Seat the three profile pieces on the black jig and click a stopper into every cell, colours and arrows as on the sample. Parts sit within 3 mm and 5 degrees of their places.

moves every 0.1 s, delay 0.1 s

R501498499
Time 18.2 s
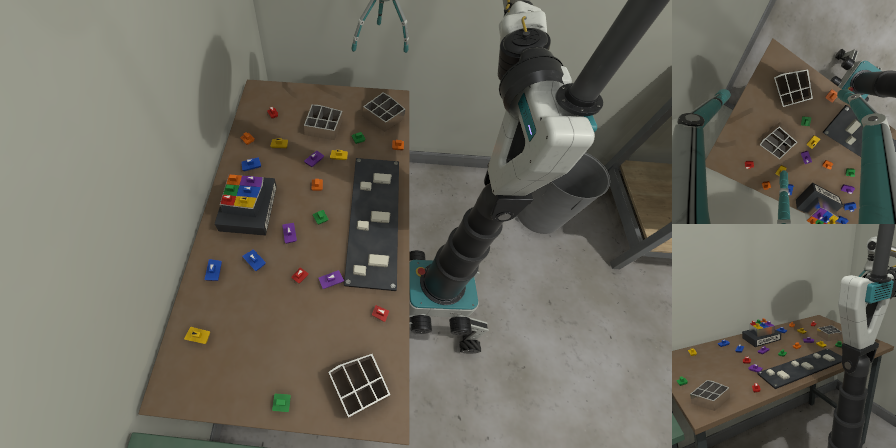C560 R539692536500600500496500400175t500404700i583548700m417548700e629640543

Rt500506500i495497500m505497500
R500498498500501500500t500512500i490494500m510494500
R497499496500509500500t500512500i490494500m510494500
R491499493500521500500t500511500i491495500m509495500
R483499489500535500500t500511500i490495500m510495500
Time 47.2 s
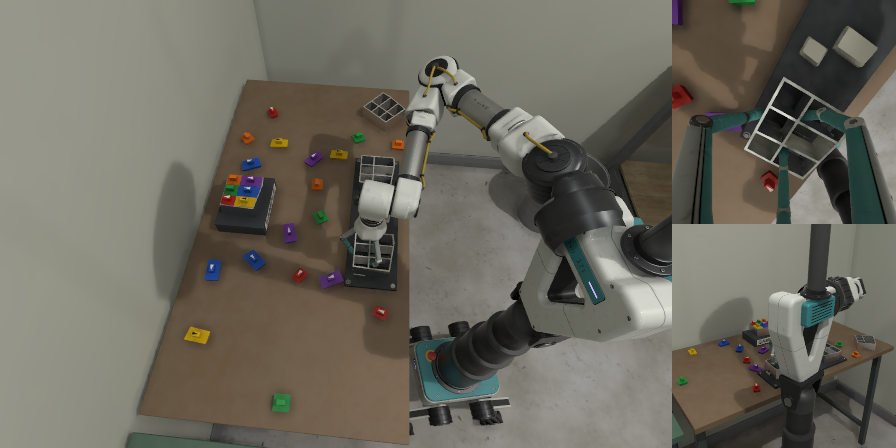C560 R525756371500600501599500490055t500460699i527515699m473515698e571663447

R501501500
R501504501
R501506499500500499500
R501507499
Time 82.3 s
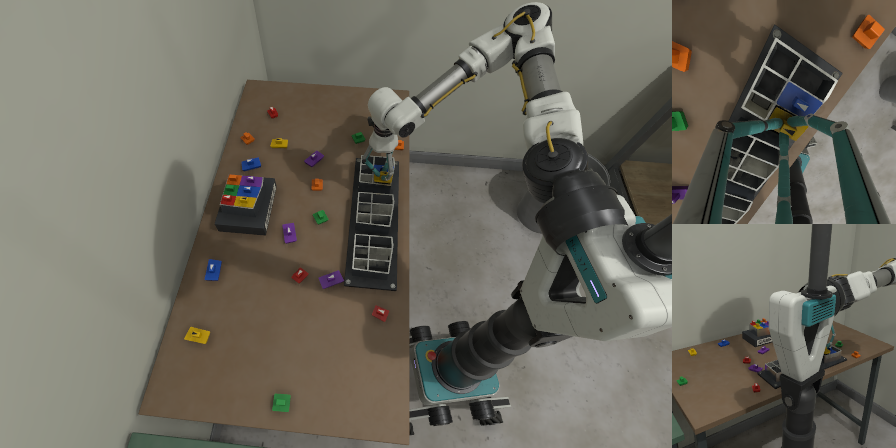C560 R540750440507600499599493491009t500491698i511506699m489506699e616636456

R500507499
R501509499
R501509499
R501508499t500508497i476492490m524493490
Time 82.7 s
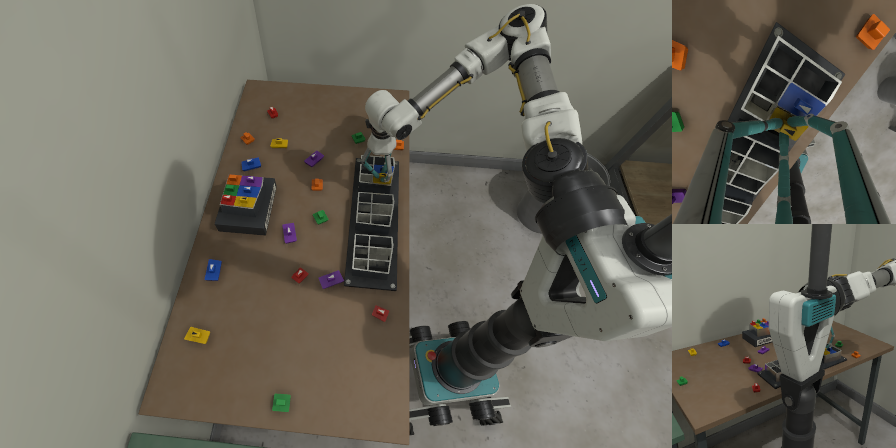C560 R540752440508600499599492492009t500491698i510506699m489506699e615636456

R501506499
hold
hold
R501501499t500505498i482494493m518495493
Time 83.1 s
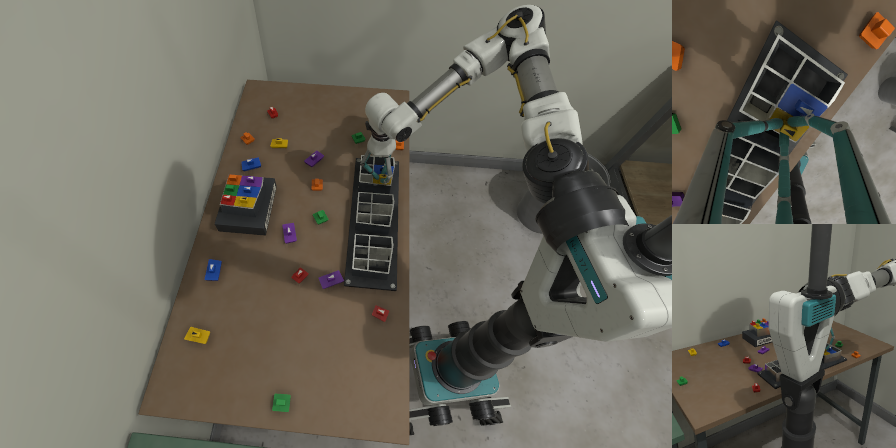C560 R540754440508600500599492492009t500492697i511507699m490507699e614637456

R501498499t500502499i494498498m506498498
R501491499t500499500i501500500m499500500
R502484500501503500500t500499500i501501500m499501500
R504477506502513500500t500498500i501501500m499501500e515497499
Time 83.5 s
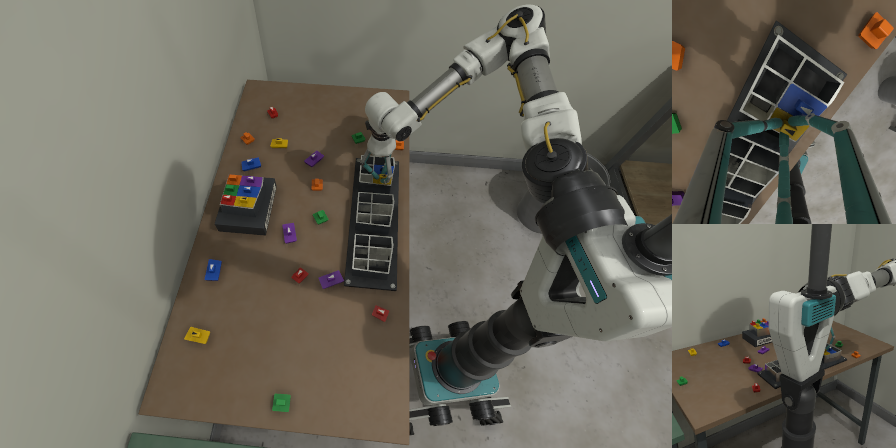C560 R540752441508600500599492491013t500490697i512507699m487507699e615636456

R507475512502525501500t500498500i501501500m499501500
R511482520503539501500t500494501i505503500m496503500
R514490526503549501500t500491501i506503500m494503500
R515496530504555501500t500492501
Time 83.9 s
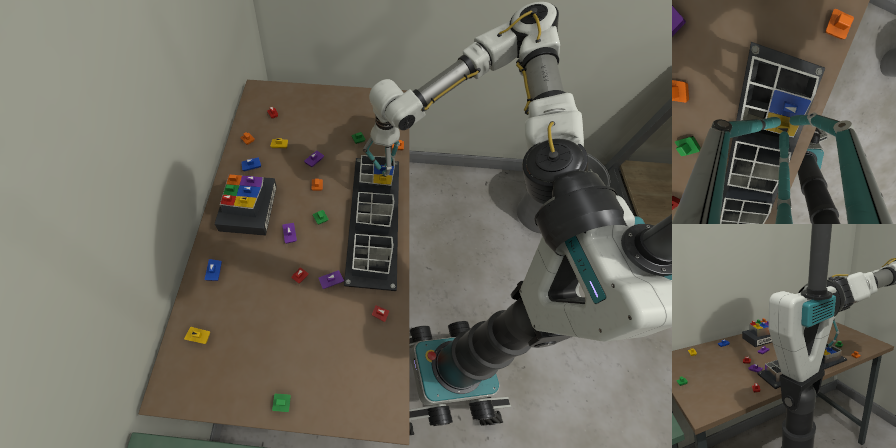C560 R542746446507600500592494460021t500486698i515509699m484509699e620635456

R515499531504557501500t500495501e515494497
R516499531504557501500t500497501e514496497
R515499530503557501500e515496497
R515498531503558502500i501500500e512496497
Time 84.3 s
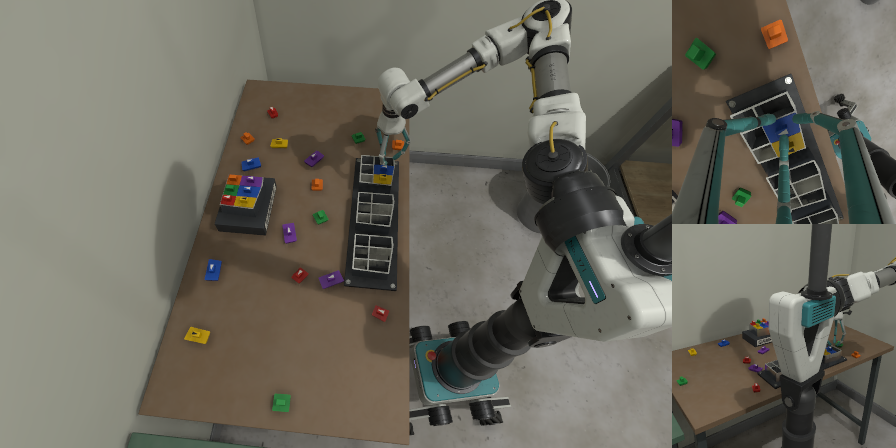C560 R548746458505600500538498408031t500478699i519511699m481511699e627631454

R515499531503558501500e509498498
R515499531503558501500e509498498
R515499531502558501500e509499498
R516498531502558501500
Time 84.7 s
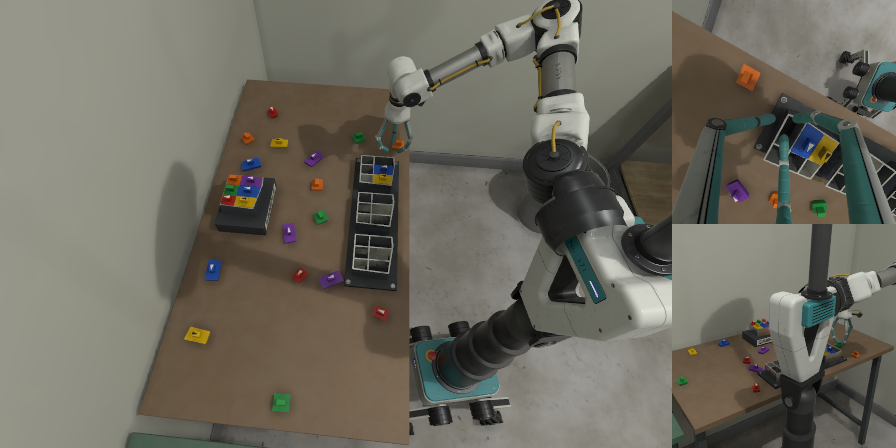C560 R553746469504600500469501405031t500478699i519511699m481511699e631630453

R515499531502558501500
R515502531502557501500
R515507530502557501500e501501500
R515517530502557501500e497507502
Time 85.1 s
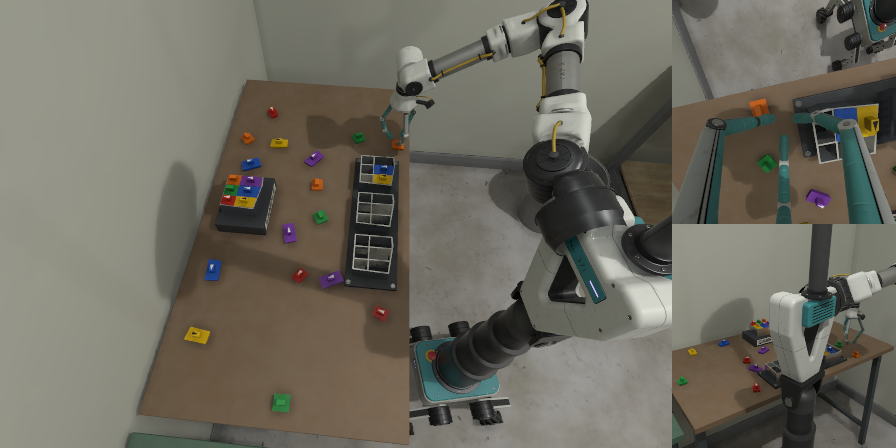C560 R557746479502600499420501440031t500478699i519511699m481511699e633629452

R514527529501555502500
R512537524501545501500
R509540518501533501500
R505536509501519500500
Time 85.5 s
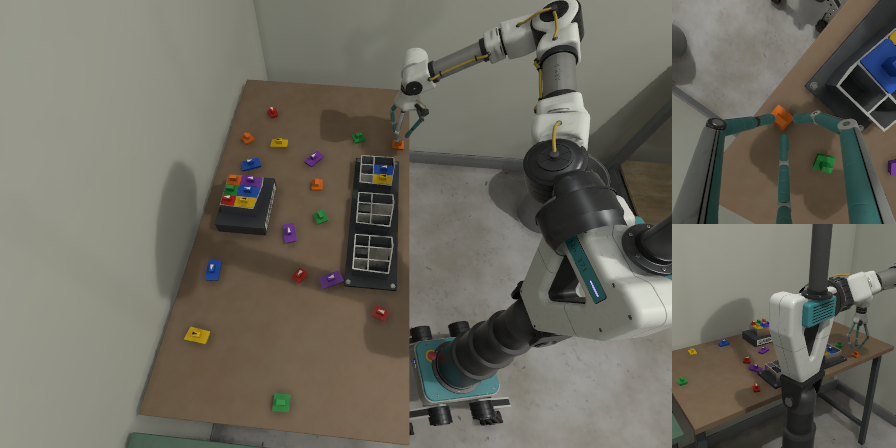C560 R562757489501600499400501497031t500478699i519511699m481511699e631631453

R502527503
R501515499
R500507498
hold
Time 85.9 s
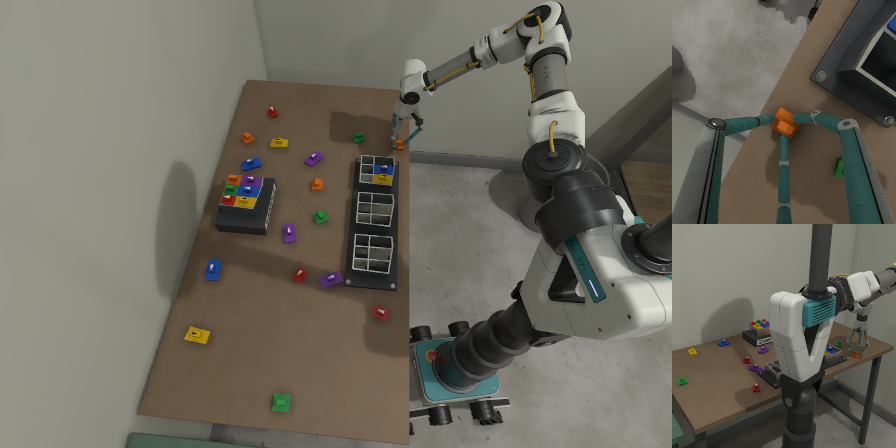C560 R563766491501600500400501509031t500478699i519511699m481511699e626634455

hold
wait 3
R501498498500501501500t500505500i496498500m503498500
R501499498500502501500
Rt500505500m503498500
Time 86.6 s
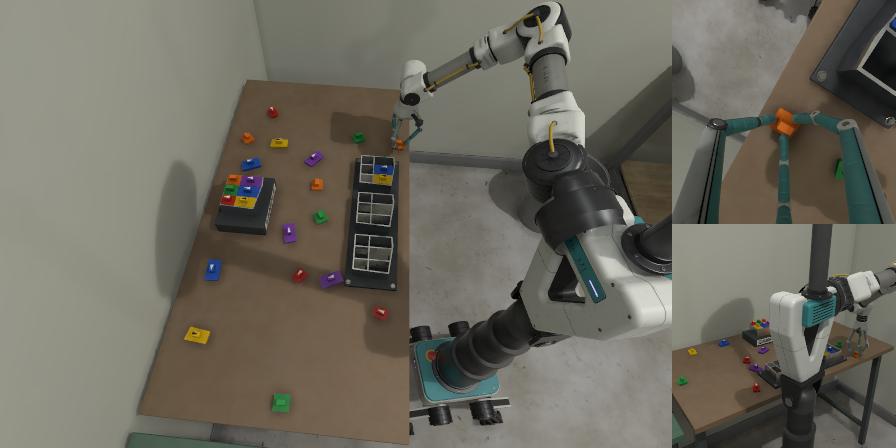C560 R562766491500600500400500510025t500482699i517509699m483510699e626634455

R501499498t500505500i496498500m503498500
Rt500505500m503498500
Rt500505500i496498500m503498500
Rt500505500i496498500m503498500
